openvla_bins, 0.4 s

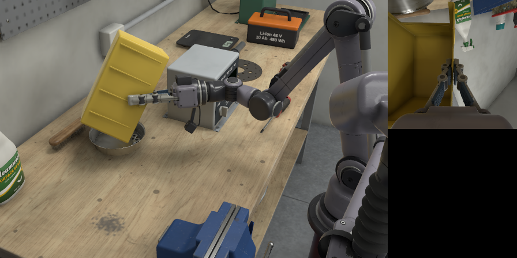R -140 -71 1016, -99 11 -13, 16 31 -94, 2. Camera 1599, 2 -83 -56

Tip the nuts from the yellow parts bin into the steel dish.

131 129 128 126 125 137 0
